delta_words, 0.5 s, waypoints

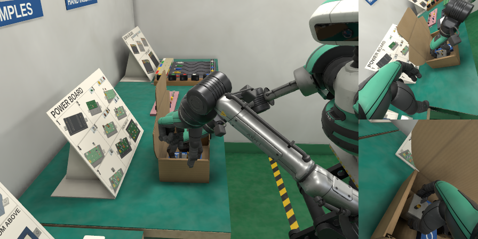R 2 532 839, -13 99 2, -99 -13 10, 43, tips 15 15 125, 24 73 125, 6 73 125, -10 43 56, -22 42 50. L 0 365 615, -7 99 7, 43 10 -90, 55, tips 15 -12 125, 24 -82 125, 6 -82 126, -10 -41 66, -21 -39 59. Base. Camera 571, -1 42 91, 100 3 0

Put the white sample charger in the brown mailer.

R down 6 open 4t500497500i500503500m500503500r500500500l501499501 L right 0 close 1t500500500i500501500m500499500r500500499l500500500
